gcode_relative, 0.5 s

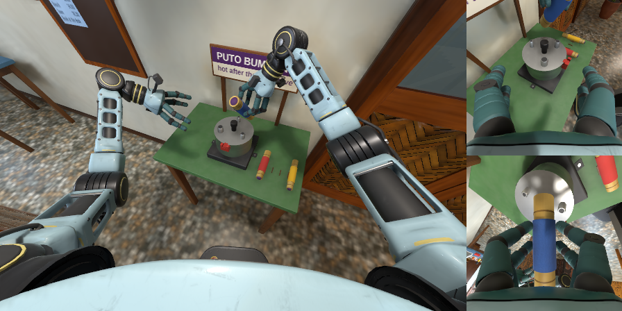R 593 -17 268, 2 43 -90, -85 -47 -24, 33, tips 19 -24 132, 19 25 131, -19 26 132, -19 -25 131. L 574 206 252, 17 -82 -55, -98 -20 0, 112, tips 18 66 131, 19 -66 131, -19 -66 131, -19 66 131. Camera 127 5 628, 57 3 -82, 6 -100 0

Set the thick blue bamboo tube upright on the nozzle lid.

T1 G91 G1 X7.2 Y46.0 Z1.6 A13.5 B11.5 C-8.7 S32.3
T1 M100 (middle) 0.0 -1.2 -1.0
T1 M100 (ring) 0.0 1.0 -0.8
T2 G91 G1 X-0.6 Y0.2 Z0.0
